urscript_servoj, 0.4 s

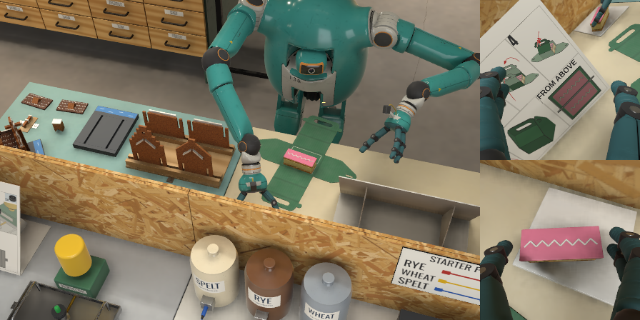R joints 107 33 -112 62 -97 25 -42, 731 -56 909, 63 24 -74, 35 -94 0, 122, tips 0 -70 146, 12 69 147, -12 69 147. L joints 12 78 5 132 56 -40 85, 495 284 1049, 82 -38 -42, -56 -64 -52, 126, tips 0 75 145, 12 -74 147, -12 -74 147. Torso joints 466. Base. Camera 1787 209 2454, -63 -18 -76, -25 97 -3
servoj([1.8628, 0.5822, -1.9633, 1.0866, -1.6939, 0.4427, -0.7363]) # right
rq_move(8) # right
set_thumb([0.000, -0.070, 0.146]) # right
set_index([0.012, 0.069, 0.147]) # right
set_middle([-0.012, 0.069, 0.147]) # right
servoj([0.2126, 1.3638, 0.0806, 2.3000, 0.9763, -0.7064, 1.4806]) # left
rq_move(0) # left
set_thumb([0.000, 0.075, 0.145]) # left
set_index([0.012, -0.074, 0.147]) # left
set_middle([-0.012, -0.074, 0.147]) # left
set_torso([0.466])
set_base([0.000, 0.000, 0.0000])

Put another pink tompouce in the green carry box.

servoj([1.8465, 0.5690, -1.9676, 1.0714, -1.7093, 0.4316, -0.7236]) # right
rq_move(4) # right
set_thumb([0.000, -0.071, 0.145]) # right
set_index([0.012, 0.070, 0.146]) # right
set_middle([-0.012, 0.070, 0.146]) # right
